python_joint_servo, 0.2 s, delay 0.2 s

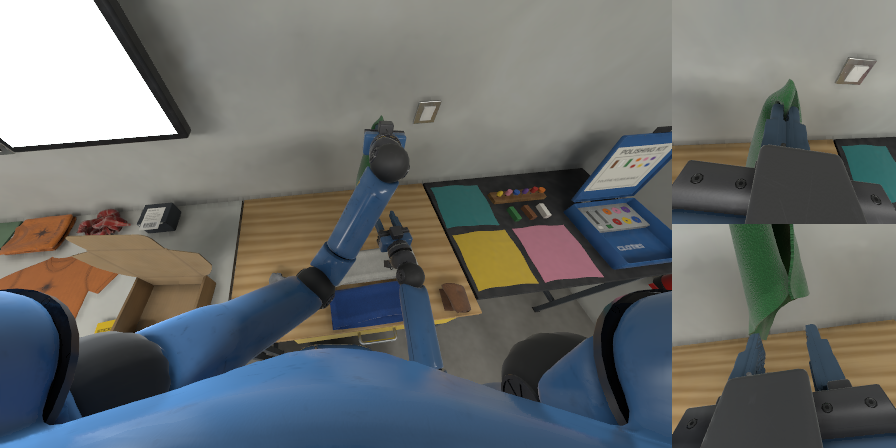R joints -3 -17 117 28 -18 -28, 545 -163 1047, 98 19 -11, 19 -98 1, 45. L joints -41 38 101 -36 -75 24, 658 -121 1293, 95 -7 -31, -8 -100 0, 4. Torso joints 748. Base. Head 0 56. Camera 102 0 1662, 56 0 -83, 0 -100 0
right.servo_j([-0.046, -0.301, 2.037, 0.489, -0.308, -0.490])
right.gripper.move(0.045)
left.servo_j([-0.718, 0.658, 1.768, -0.630, -1.306, 0.417])
left.gripper.move(0.004)
torso.move(0.748)
base.move(0.000, 0.000, 0.000)
head.move(0.001, 0.977)

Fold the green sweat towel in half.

right.servo_j([-0.042, -0.298, 2.039, 0.491, -0.312, -0.492])
left.servo_j([-0.719, 0.658, 1.768, -0.633, -1.306, 0.418])
left.gripper.move(0.001)
